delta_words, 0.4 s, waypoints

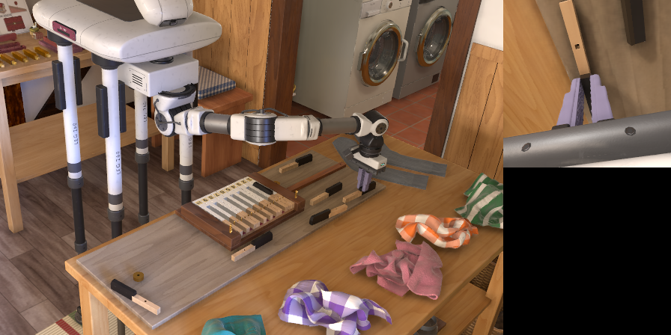R 427 999 1662, 0 100 0, -66 0 75, 10. Base. Camera 1043, 3 50 87, 100 -7 0

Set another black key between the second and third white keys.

R left 3 up 14 ccw 1 close 3 B500500500
